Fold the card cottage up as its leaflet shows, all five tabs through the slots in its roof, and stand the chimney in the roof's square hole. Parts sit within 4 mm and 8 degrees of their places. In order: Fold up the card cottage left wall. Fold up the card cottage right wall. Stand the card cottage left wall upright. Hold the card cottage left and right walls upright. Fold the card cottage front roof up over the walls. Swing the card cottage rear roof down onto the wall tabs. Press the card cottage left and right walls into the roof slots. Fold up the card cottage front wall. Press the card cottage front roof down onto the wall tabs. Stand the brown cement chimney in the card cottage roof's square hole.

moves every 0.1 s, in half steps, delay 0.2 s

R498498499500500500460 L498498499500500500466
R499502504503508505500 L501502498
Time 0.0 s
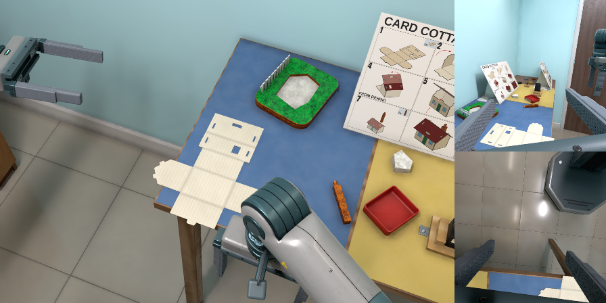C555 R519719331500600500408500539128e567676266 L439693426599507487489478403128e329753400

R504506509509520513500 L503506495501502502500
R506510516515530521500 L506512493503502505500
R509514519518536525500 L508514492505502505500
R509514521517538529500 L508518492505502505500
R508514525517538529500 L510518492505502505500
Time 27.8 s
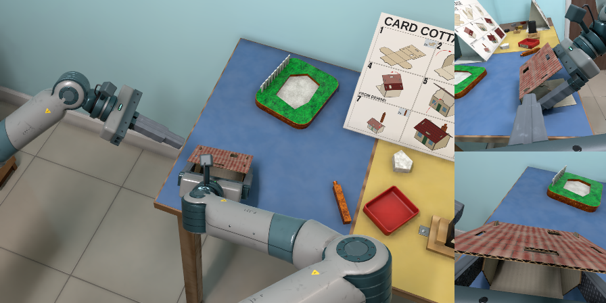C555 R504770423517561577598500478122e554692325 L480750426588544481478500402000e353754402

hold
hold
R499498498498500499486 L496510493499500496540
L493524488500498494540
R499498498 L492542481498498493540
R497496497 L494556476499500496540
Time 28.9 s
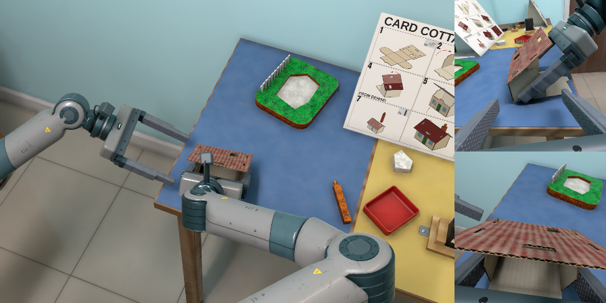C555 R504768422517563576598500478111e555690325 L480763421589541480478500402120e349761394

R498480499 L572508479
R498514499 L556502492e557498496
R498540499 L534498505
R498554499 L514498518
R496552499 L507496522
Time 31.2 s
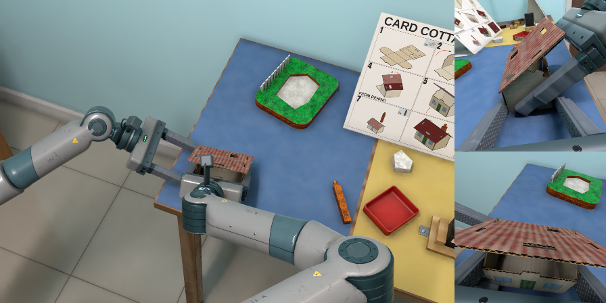C555 R504770422517562576598500478111e555692325 L494769420589541481478501402081e362762392

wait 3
R498500499498500499510
R496494493498500499507
R490466468 L501498498
R483434438496500501500
R479410414491500502500
R478402403485500502500e521418458 Le506498502
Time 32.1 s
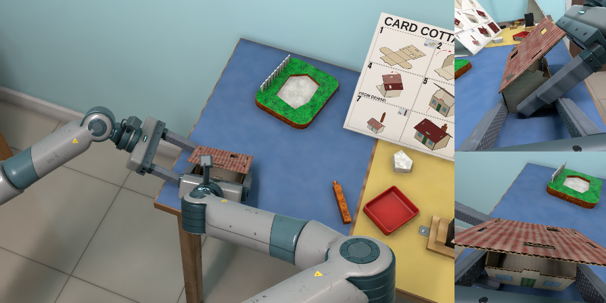C555 R504768420517563576598500478118e555691324 L494769420589541480478501402081e361762392

R477400399482500504500e517410459
R478398403481500503500
R482394427481500503500
R490396458481500503500
R499412504
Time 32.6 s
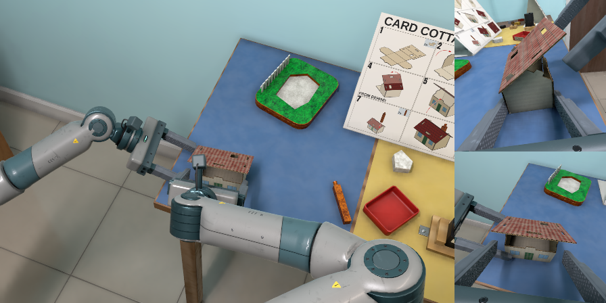C555 R500749402515570570598500478118e559677316 L494769420589541480478500402081e362762392

R507436543
R514480574
R518518588502502501500
R514552572
R510568548502500499500
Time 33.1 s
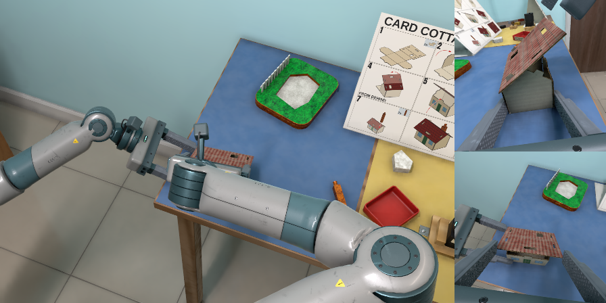C555 R501736406514575564598500478118e558663314 L494769420589541480478500402081e362762392

R504564526
R503550513
R500536508
R498530506
R499526504 L498498499498500499500
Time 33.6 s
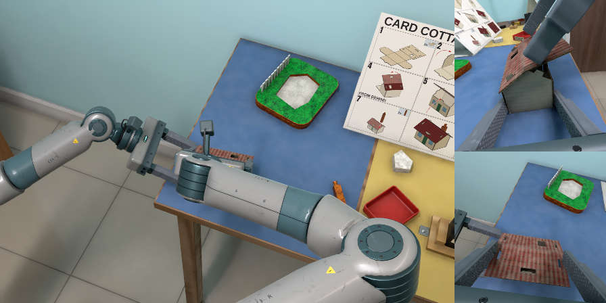C555 R503747415515574565598500478118e556670321 L494769420589541481478501402081e362762392

R500524506
hold
R499506498
R495476480e500478494
R491450464496500501500
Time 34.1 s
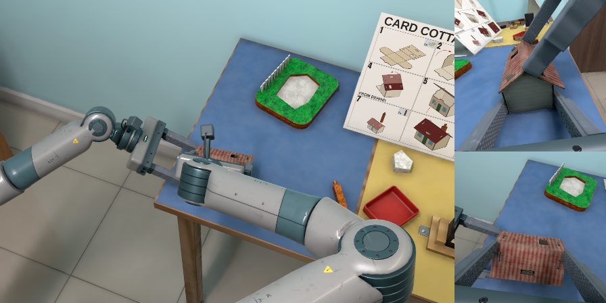C555 R503751416515574565598500478118e556674322 L494769420589541480478501402081e362762392

R492444467
hold
hold
hold
hold
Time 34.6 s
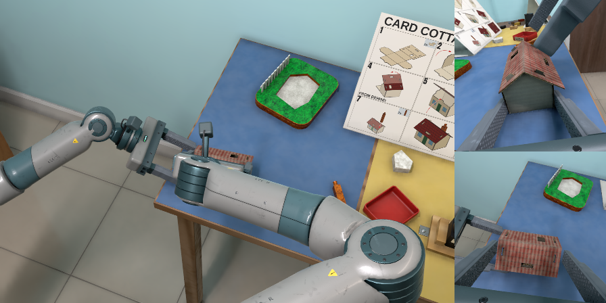C555 R502744411514575564598500478118e557668319 L494769420589541480478500402081e362762392

R499476489498500499460 L499500498500500500513
R499458481498500499460 L492498500
R499450479498500499460 L461484506501500504500
R501458482498500501461 L428466514503500511500
R499472487 L410442520504500516500
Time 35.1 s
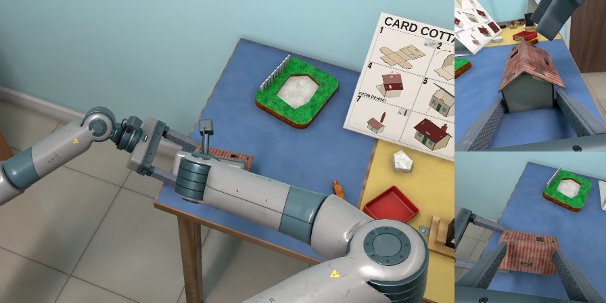C555 R502741410514576564598500478077e557666318 L493769420589541480478500402094e362762392

L414422519503500519500
L432402513505498520500
L448388507505496520500
L448388493504496518500e487438550
L437394479503496513500
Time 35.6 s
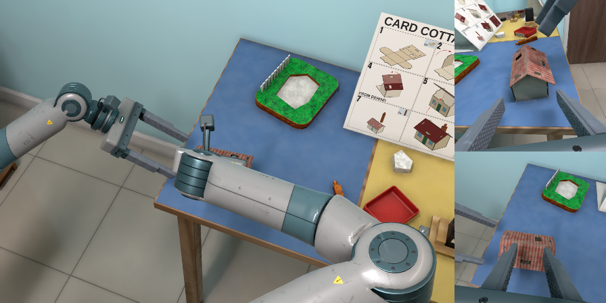C555 R502737408514577563598500478046e557662315 L479756423584551482479500402094e351756400

L420408467
R498498499 L411420460501500504500
L419438460
L438454467
L462474480
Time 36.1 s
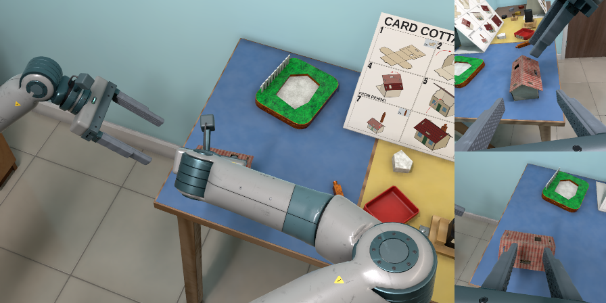C555 R502737408514577563598500478046e558662315 L465737419581557485482501402094e344746407

hold
hold
hold
hold
L499498498 B499498502
B497491506
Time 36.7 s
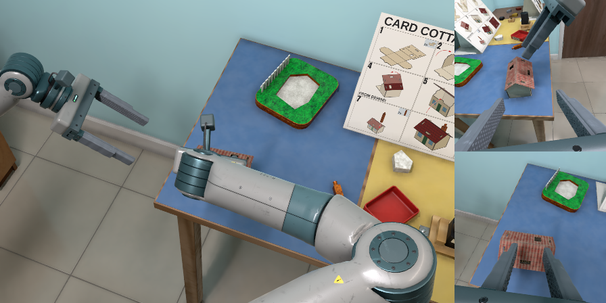C555 R503737408514577563598500478046e557662315 L459733416580558485481500402094e338744408

B494481513
B490471521
B487461528
B485453533
B483446538
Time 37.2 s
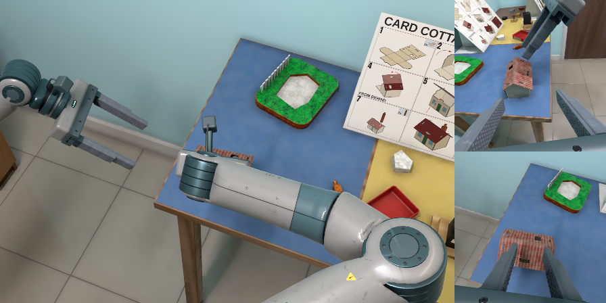C555 R503737407511577563598500483046e562662316 L459733412581557488486500401094e339744401

B481441542
B480437545
B480434547
B480433547
B480434546
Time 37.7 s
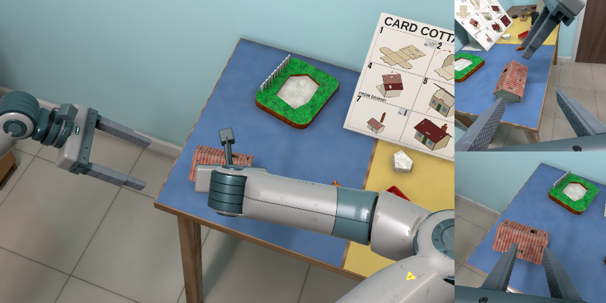C555 R509736401501577564600500498046e579662320 L464733400582557501500500400094e347744373

B481437545
B482442542
B483448538
B485455532
B488462527
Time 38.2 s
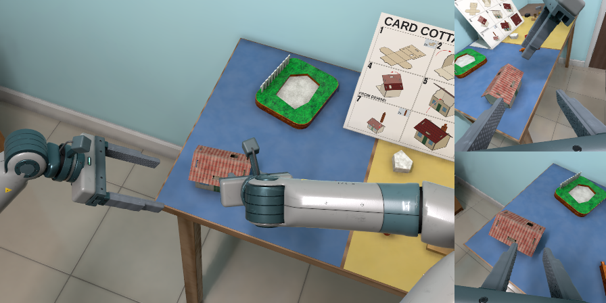C555 R516737396491577564599500514046e598662328 L472733388581558514517500401094e360744341

B491472520
B494482513
B497492506
hold
hold
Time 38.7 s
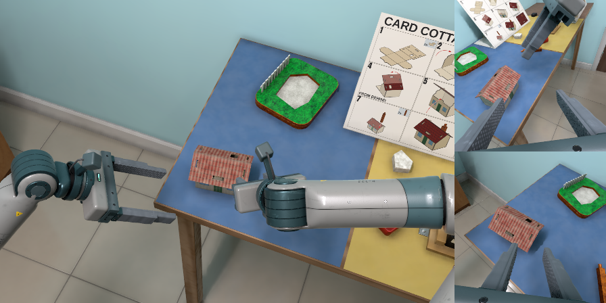C555 R519737394486577563598501522046e607662334 L476733383579558520525500403094e370744325

hold
hold
R541520509485502494500
R579544521473504487500
R611560533459506483500
